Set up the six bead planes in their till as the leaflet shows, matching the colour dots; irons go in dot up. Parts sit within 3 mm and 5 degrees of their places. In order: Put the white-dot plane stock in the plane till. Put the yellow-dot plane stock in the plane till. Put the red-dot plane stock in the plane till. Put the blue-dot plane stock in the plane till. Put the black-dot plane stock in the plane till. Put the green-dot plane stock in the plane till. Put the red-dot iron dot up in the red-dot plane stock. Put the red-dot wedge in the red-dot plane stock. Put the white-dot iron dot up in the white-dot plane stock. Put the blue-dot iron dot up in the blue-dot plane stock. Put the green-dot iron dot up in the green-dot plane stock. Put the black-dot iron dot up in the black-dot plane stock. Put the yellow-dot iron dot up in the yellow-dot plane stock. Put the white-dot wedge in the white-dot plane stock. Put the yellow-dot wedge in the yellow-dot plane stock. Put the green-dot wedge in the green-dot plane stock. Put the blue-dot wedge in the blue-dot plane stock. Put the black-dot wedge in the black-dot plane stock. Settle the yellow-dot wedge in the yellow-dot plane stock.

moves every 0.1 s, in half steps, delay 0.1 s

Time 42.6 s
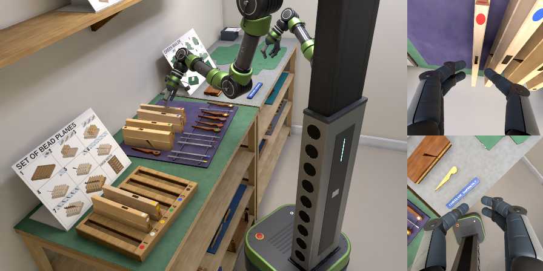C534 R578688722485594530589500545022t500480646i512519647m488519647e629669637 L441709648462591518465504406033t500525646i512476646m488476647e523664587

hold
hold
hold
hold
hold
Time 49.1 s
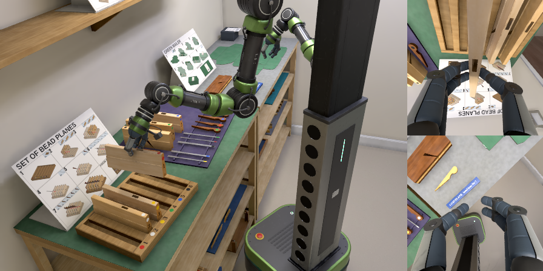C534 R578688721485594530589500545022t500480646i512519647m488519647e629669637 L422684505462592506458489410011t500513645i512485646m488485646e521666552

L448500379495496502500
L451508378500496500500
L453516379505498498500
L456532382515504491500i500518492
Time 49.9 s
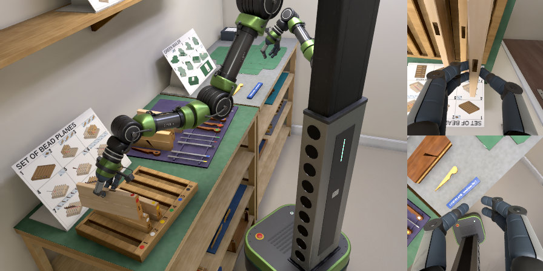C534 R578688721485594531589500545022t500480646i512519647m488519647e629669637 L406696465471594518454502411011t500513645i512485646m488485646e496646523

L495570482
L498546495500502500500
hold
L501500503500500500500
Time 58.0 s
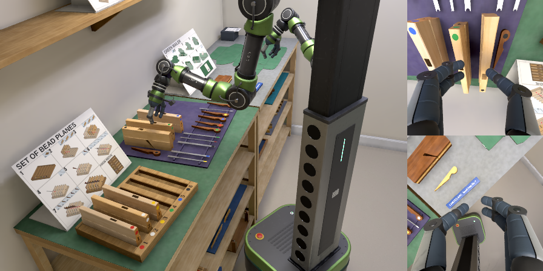C534 R578688721485594531589500545022t500480646i512519647m488519647e629669637 L432704605479597513459503409038t500528646i512473646m488473646e525667573

L528496630501498494500
L526500625501498494500
L521520597
L515538566
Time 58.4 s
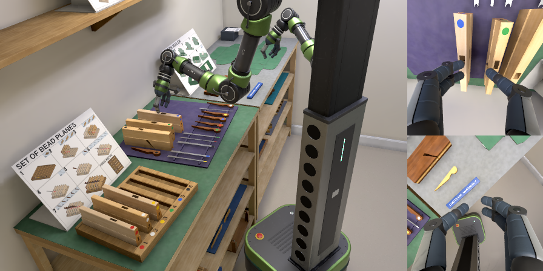C534 R578688721485594530589500545022t500480646i512519647m488519647e629669637 L437704627482598512460504408038t500528646i512473646m488473646e520664583

L510536531
hold
L502504501
hold
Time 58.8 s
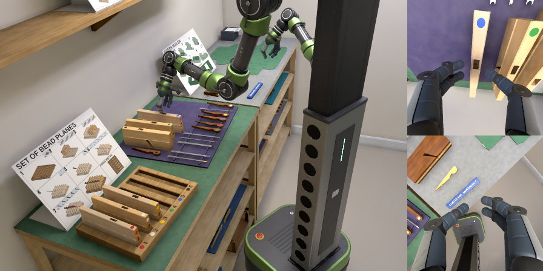C534 R578688721485594530589500545022t500480646i512519647m488519647e629669637 L438709632482598512460504408038t500528646i512473646m488473646e519663584

hold
L501498498
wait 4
L500500496
hold
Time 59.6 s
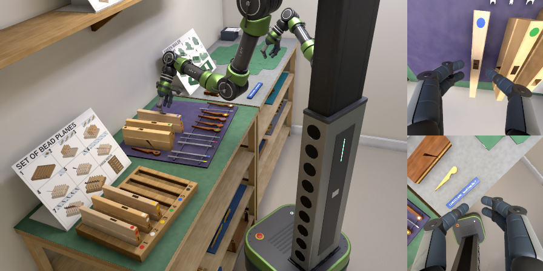C534 R578688721485594530589500545022t500480646i512519647m488519647e629669637 L438709632482598513460505408038t500528646i512473646m488473646e519663584

hold
hold
L484510506498500499500
L466522513
L458532516
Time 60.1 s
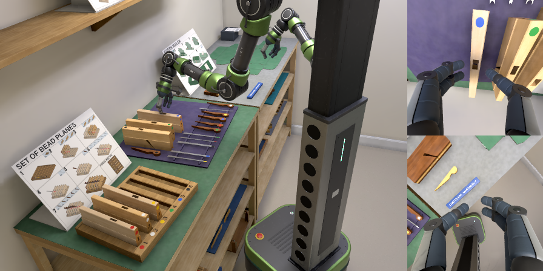C534 R578688721485594530589500545022t500480646i512519647m488519647e629669637 L436710632483598512460504408038t500528646i512473646m488473646e517662586

L463536514
L476538509500502500500
L489534504
L500522500
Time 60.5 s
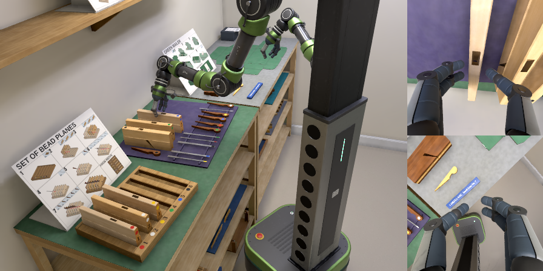C534 R578688722485594530589500545022t500480646i512519647m488519647e629669637 L430717635483598511460504409038t500528646i512473646m488473646e513660589

L503508499
hold
hold
hold
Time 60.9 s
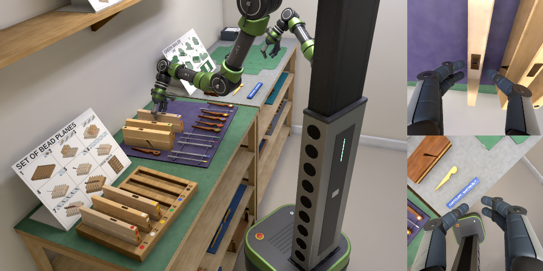C534 R578688721485594530589500545022t500480646i512519647m488519647e629669637 L430719635483598512459504409038t500528646i512473646m488473646e513660589

hold
hold
Lt500495500i500505500m500504500
hold
Lt500495500m500504500
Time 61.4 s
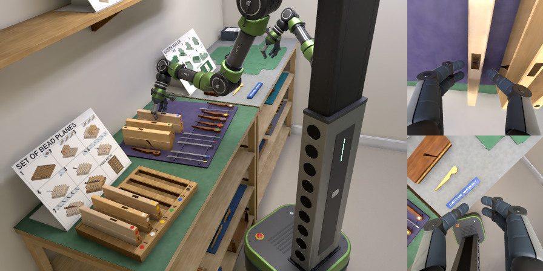C534 R578688721485594530589500545022t500480646i512519647m488519647e629669637 L430719635483598512459504409034t500526646i512475646m488475646e513660589

Lt500495500i500505500m500504500
Lt500495500i500504500m500504500
Lt500495500i500504500m500504500
Lt500495500i500504500m500504500
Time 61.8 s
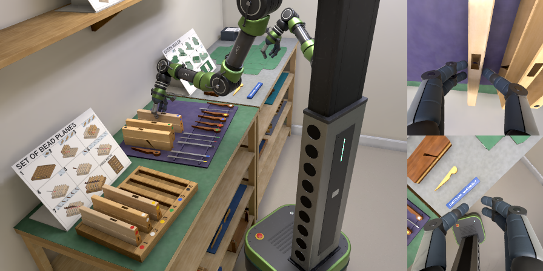C534 R578688721485594530589500545022t500480646i512519647m488519647e629669637 L430719635483598512459504409023t500520646i512480646m488479646e513660589

Lt500495500i500505500m500504500
Lt500500499i500499500m500501500
Lt500492496i500506498m500505498
Lt500483492i500512495m500512495
Lt500477489i500518493m500517493
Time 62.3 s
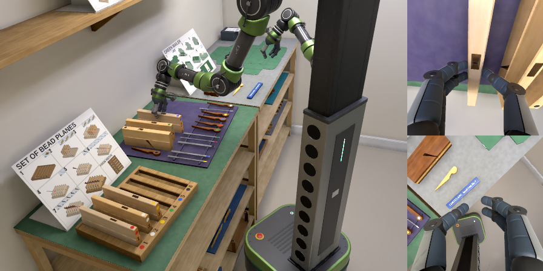C534 R578688721485594530589500545022t500480646i512519647m488519647e629669637 L430719635483598512459504409019t500518645i512481646m488481646e513660589

L501478498t500479491m500516494
L501444498
L501404498
L503376499
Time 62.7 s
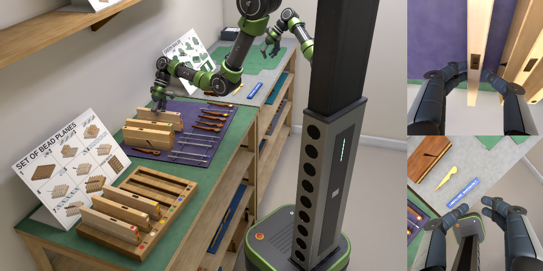C534 R578688721485594530589500545022t500480646i512519647m488519647e629669637 L429712635483598512459504409017t500516644i512482646m488482646e513660589

L511372485
L523386458500504500500
L539416426501506498500
L553450399499508497500
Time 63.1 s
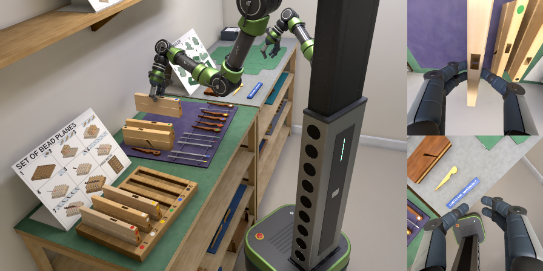C534 R578688722485594530589500545022t500480646i512519647m488519647e629669637 L432692629483598512458504410017t500516644i512482646m488482646e514661586

L561472382499506497500
L560484373499504497500
L555488371
L548492370499498497500
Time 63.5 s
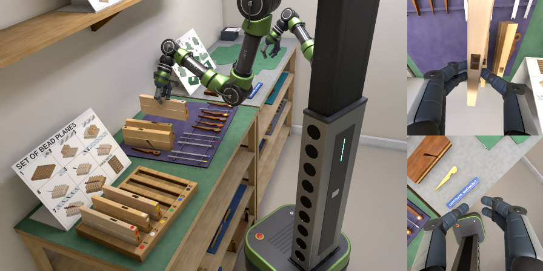C534 R578688721485594530589500545022t500480646i512519647m488519647e629669637 L442688608485598513455505411017t500516644i512482646m488482646e526667574

L539496366499496497500
L529498364499494497500
L519500362499494497500
L510500362499496497500
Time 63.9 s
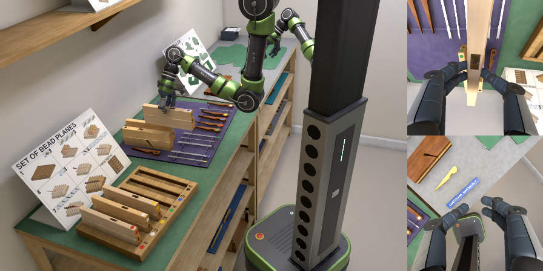C534 R578688721485594530589500545022t500480646i512519647m488519647e629669637 L448688584486598513458506410017t500516644i512482646m488482646e537669566

L501504363497496497500
L491506363
L482508363497498497500
L473510363
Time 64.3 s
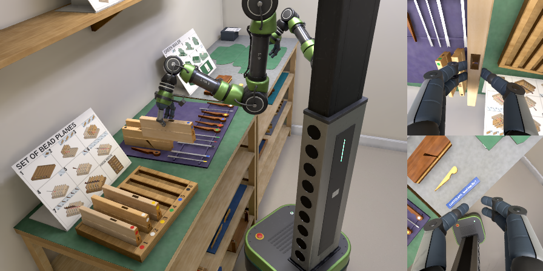C534 R578688721485594530589500545022t500480646i512519647m488519647e629669637 L447690560488599512459506409017t500516644i512482646m488482646e539669563

L466512365497502497500
L460512367499504497500
L460512369499508497500
L460512369498510499500
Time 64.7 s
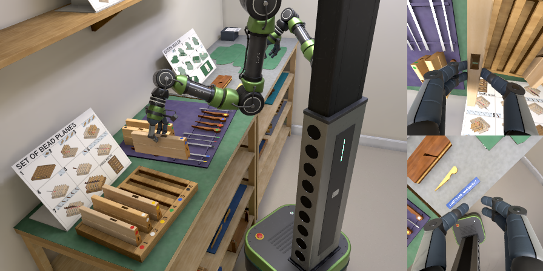C534 R578688721485594530589500545022t500480646i512519647m488519647e629669637 L440693536491599513457508410017t500516644i512482646m488482646e531668561

L462522378496510498500
L468538394498508499500
L477554422498506499500t500481492m500517493
L486566452
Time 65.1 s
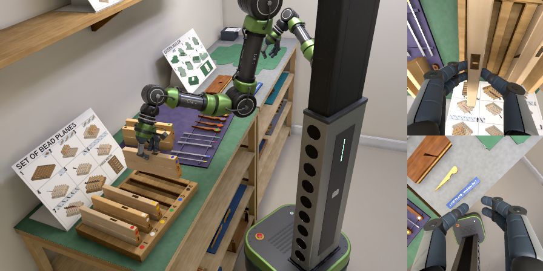C534 R578688721485594531589500545022t500480646i512519647m488519647e629669637 L434699517493599513452508412017t500516644i512482646m488482646e523667555

L494558478
L499536493
hold
hold
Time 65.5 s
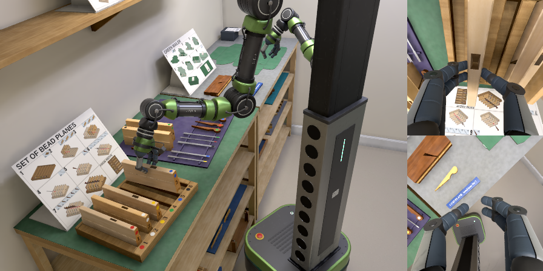C534 R578688721485594530589500545022t500480646i512519647m488519647e629669637 L433707514493599512452507413017t500516644i512482646m488482646e524667555

hold
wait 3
L504494502
hold
hold
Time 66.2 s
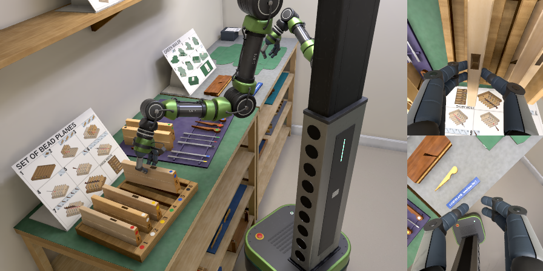C534 R578688721485594531589500545022t500480646i512519647m488519647e629669637 L433707514493599512452507413017t500516644i512482646m488482646e524667555

hold
L501498498497500501500
L500500496496502500500
L502504496496502500500
L502508496
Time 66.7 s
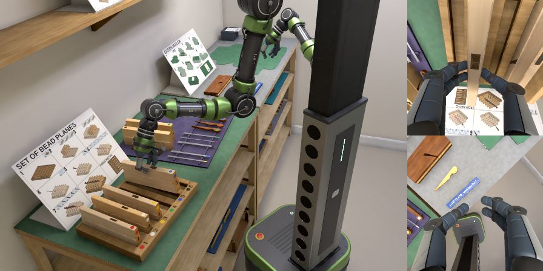C534 R578688721485594531589500545022t500480646i512519647m488519647e629669637 L432708514493599510451506413017t500516644i512482646m488482646e524667555

L500510500
L497512503
L497516503
L498518504
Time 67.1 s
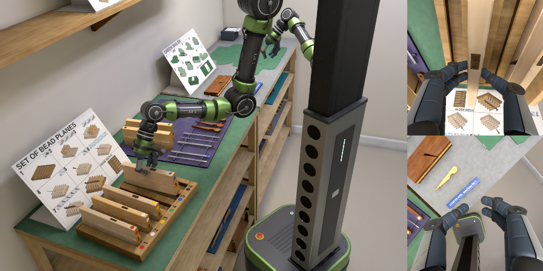C534 R578688721485594531589500545022t500480646i512519647m488519647e629669637 L432711514493599510451505413017t500516644i512482646m488482646e524667555

L496514505
L493508506
L494504504501500503500
L499504502
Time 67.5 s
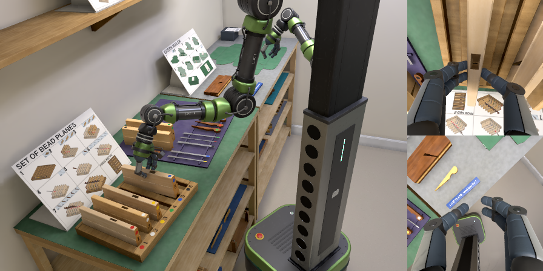C534 R578688721485594531589500545022t500480646i512519647m488519647e629669637 L431713515493599510451505413017t500516644i512482646m488482646e523667555

L505508498503500508500t500482493i500518493
L510514498504500511500
L513516495506500511500
L514514493506500511500
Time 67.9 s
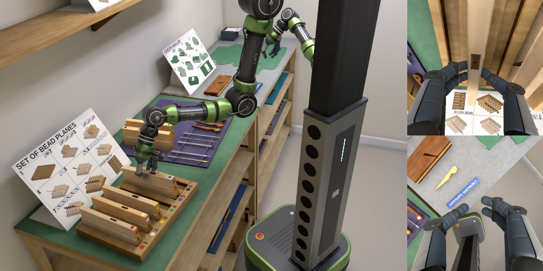C534 R578688721485594531589500545022t500480646i512519647m488519647e629669637 L431715514489599511451504413017t500516645i512482646m488482646e526667556

L511508494
hold
hold
L504500500t500486495i500513495m500513496
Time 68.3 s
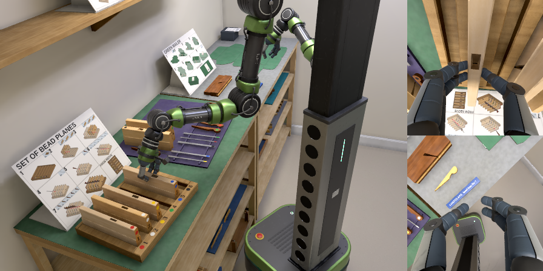C534 R578688721485594530589500545022t500480646i512519647m488519647e629669637 L432717514485598513451504413017t500517645i512482646m488482646e528668556

Lt500495499i500505499m500504499
Lt500501500i500499500m500499500
Lt500502500i500498500m500498500
L503502499t500503500i500497500m500497500
Lt500504500i500496500m500496500
Lt500507500i500495500m500495500
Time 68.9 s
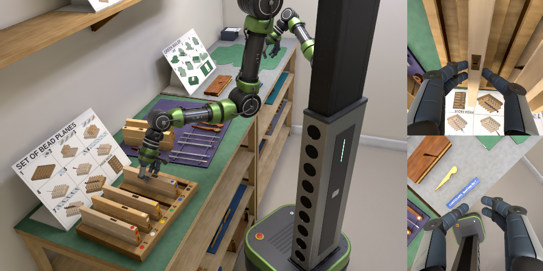C534 R578688721485594531589500545022t500480646i512519647m488519647e629669637 L433717514485598513451504413023t500520645i512480646m488480646e528668556

hold
hold
Lt500501500
L503498499
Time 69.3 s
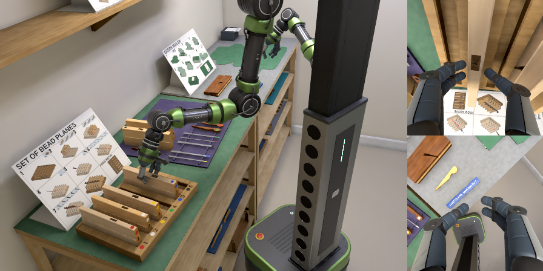C534 R578688721485594531589500545022t500480646i512519647m488519647e629669637 L433717514485598513451504413034t500526645i512475646m488475646e528668556

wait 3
L503492499
L502466501500498500500
L501436507501492498500t500503500i500497500m500497500
L494430533502468496500
L487444560503442493500
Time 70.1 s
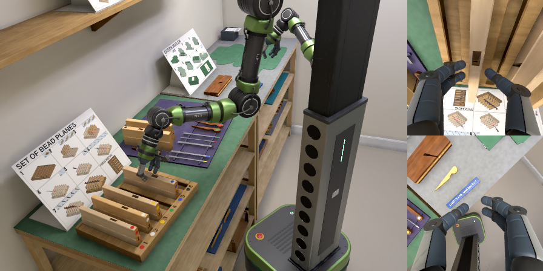C534 R578688721485594531589500545022t500480646i512519647m488519647e629669637 L432711514485598513454505411036t500528645i512474646m488474646e527667556

L478468584504422495500
L476486594506414501500
L474500598511410509500
L476506594516410518500
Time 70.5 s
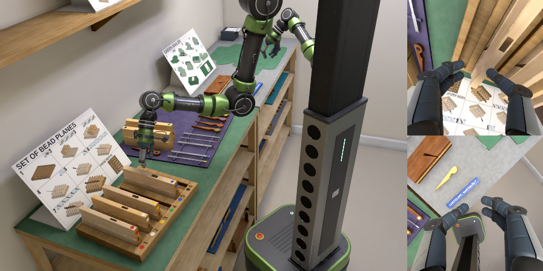C534 R578688721485594531589500545022t500480646i512519647m488519647e629669637 L429705527482598509492508401040t500529645i512472646m488472646e523667558

L478510591522412525500
L478512589527416527500
L479514587534418528500
L477512586541420527500
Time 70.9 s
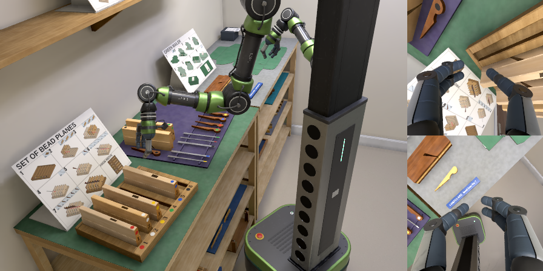C534 R578688721485594531589500545022t500480646i512519647m488519647e629669637 L424707546463593506547525415040t500529645i512472646m488472646e521666562

L476510584546422525500
L478508580550424520500
L481504579554426515500
L481500577557428510500
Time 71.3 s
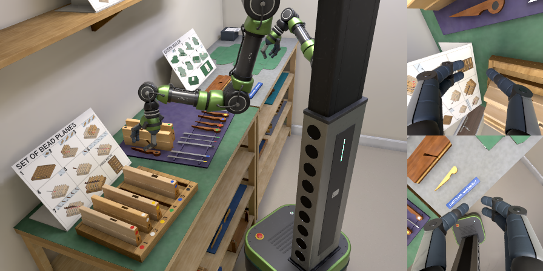C534 R578688721485594530589500545022t500480646i512519647m488519647e629669637 L419709561447584508574551456040t500529645i512472646m488472646e521666563

L482496575558428502500
L483492573558428493500
L484488572557426486500
L484486572554426478500
